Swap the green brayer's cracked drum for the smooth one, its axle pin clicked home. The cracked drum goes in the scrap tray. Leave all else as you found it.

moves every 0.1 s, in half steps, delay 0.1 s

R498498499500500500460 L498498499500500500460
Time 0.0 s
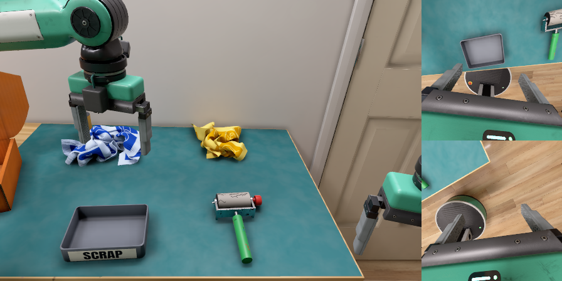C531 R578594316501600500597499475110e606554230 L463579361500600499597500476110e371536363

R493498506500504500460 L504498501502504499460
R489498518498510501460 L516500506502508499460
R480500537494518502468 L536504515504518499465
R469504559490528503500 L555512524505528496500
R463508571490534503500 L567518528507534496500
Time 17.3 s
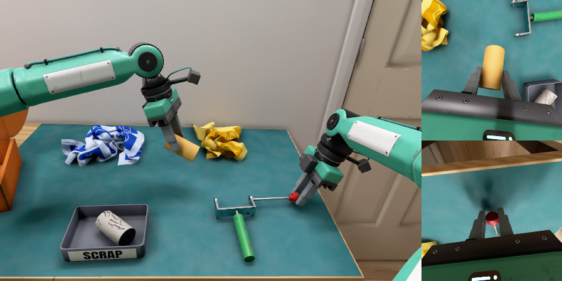C531 R565632389466594495513500401023e584554302 L487604404533594494483500401039e385566369

L580530447498476471500e514548498
L579530450500478471500e513550496
L578528452502478470500e515544495
L576528453502478470500e519544494
L565524458501482475500e521538494
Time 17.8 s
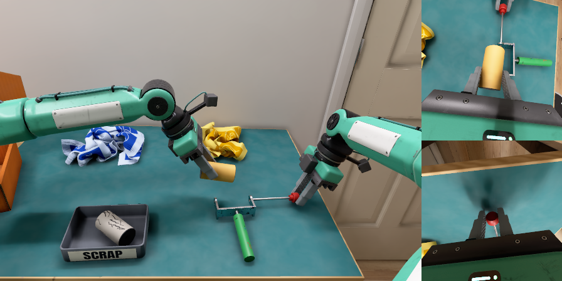C531 R565632389466594495513500401023e584554302 L509613391557582502505500400039e388578369

L543516471501488483500
L522506483502494491500
L507502494501498496500
hold
hold
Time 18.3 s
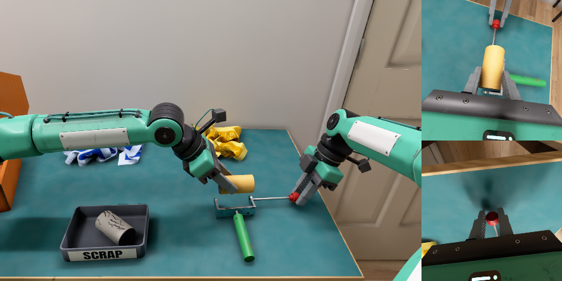C531 R565632389466594495513500401023e584554302 L520617384567574509515499401039e392584368

L498496499
hold
hold
hold
L496496499
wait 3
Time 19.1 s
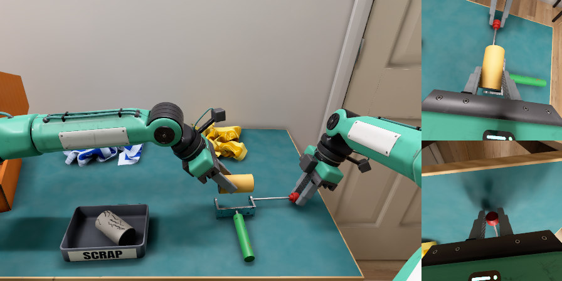C531 R565632389466594495513500401023e584554302 L520617384567574509514499401039e391584368

L498510499502496499500
L496522499502494501500
L496528499
L498524499501498502500
L498528499500498500500
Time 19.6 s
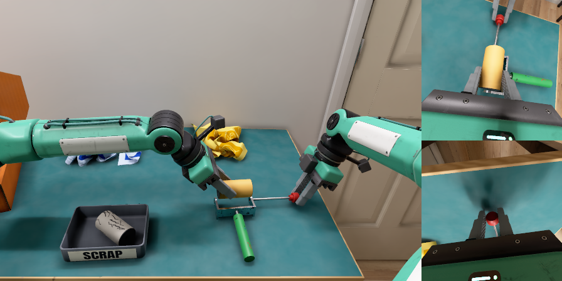C531 R565632389466594495513500401023e584554302 L520622385566574512517500401039e391586367

L498532499
L498534499
L498528499
L498516499
hold
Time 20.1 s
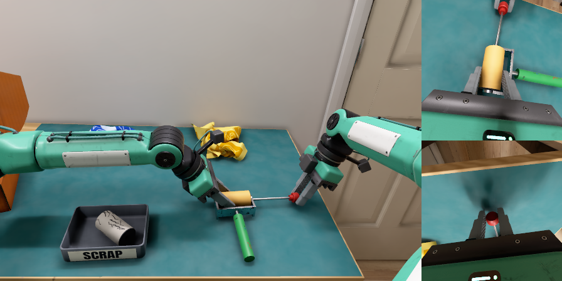C531 R565632389466594495513500401023e584554302 L520630384566574512518500402039e391591366

L498498499
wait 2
R496498501502496499500
R493500504502494499500
R491498505500496500500
R490496501
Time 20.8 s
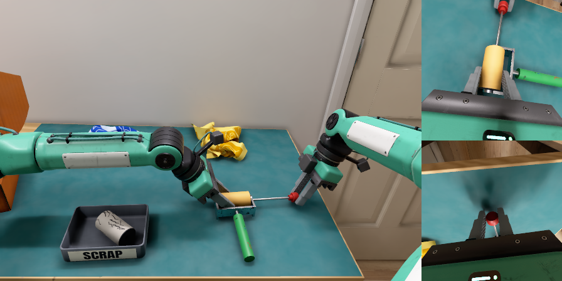C531 R565632390466594495515500401023e583554302 L520630385566574512518500402039e391591366

R482496495
R471496492
R458496492
R449494490
R443496490499498502500 L501496498501500498500
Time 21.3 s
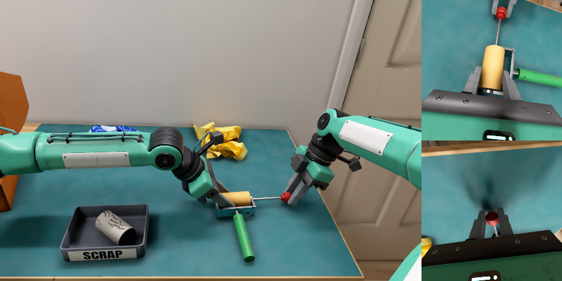C531 R559632389466594495516500401023e583553302 L520630385566574512518500402039e391591366

R443496490 L506496498
R440498488499498504500e491498511 L508496500
R431498487e489494512 L515496500501500496500
R438498487 L516496499
R447498489 L516496499
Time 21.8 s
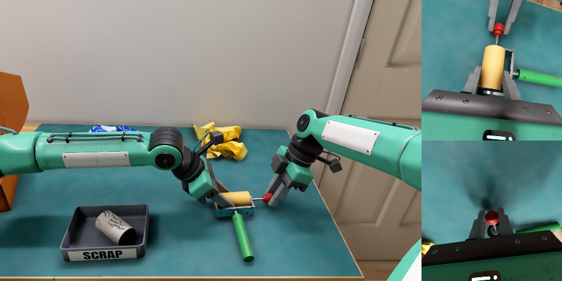C531 R546632387466594495515501401024e583551303 L520630384566574512518500402041e391591366

R458498492 L516496499
R467498493 L515496500
R476498495
hold
hold
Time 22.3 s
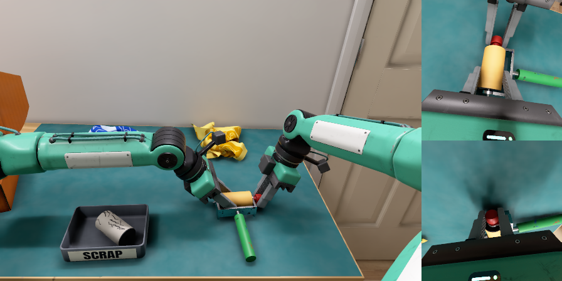C531 R540632386466594495516501401024e582550303 L521630385566574512518500402042e392591366

hold
R486498496499498502500 L506498500501500498500
R493498496 L502498499
R499498496498500501500 L496498499500500500500
R505498496499500498500 L493498498
R508498498 L492498500
L494498500
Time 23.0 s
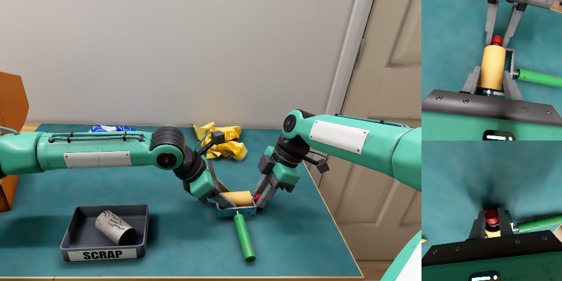C531 R540631386466594495516500401023e582550303 L520630384566574512517500402043e392591366

R504498499
hold
R498498499500500500500 L498498499500500500500
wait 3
R499498498500500500524 L498498499500500500510
L498498499500500500505
hold
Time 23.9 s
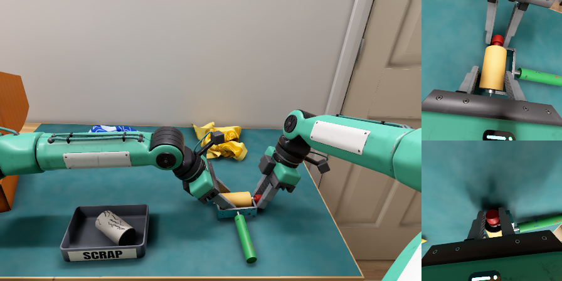C531 R540632386465594495516500401038e582551303 L520630385566574512517500402052e392591366

R498496499
L498496499
R502488499499500498500 L498486499
R508474500 L496474501
R513458500 L494460500502498501500
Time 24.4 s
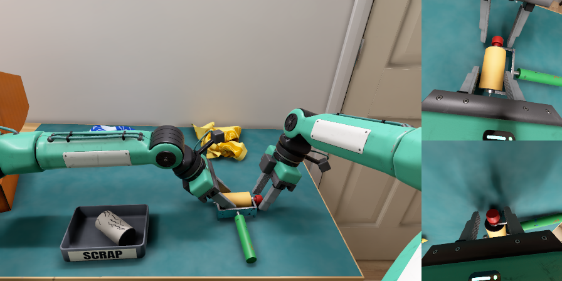C531 R540631386466594494516500401047e582550303 L520630384566574512517500402048e392591366

R515448500 L493448498
R523436501 L486434496500500500500
R530432504e498474492 L476426495
R528440504 L474436495
R520458503 L480456495
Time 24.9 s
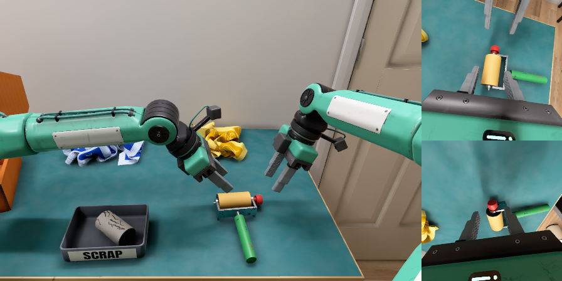C531 R547615387466594495516500401047e583545300 L516613384566574513518501402048e389584368

R511480501 L489478497
hold
hold
hold
hold
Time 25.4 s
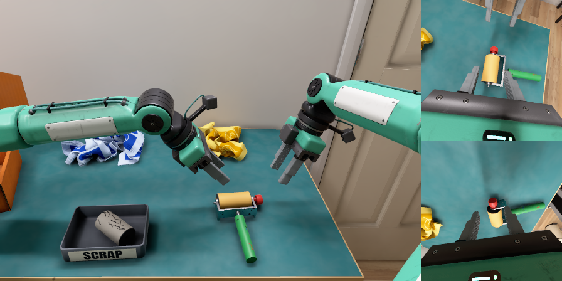C531 R549612387466594494516500401047e583543300 L515609384565575512518501402048e387581368

hold
hold
hold
hold
hold
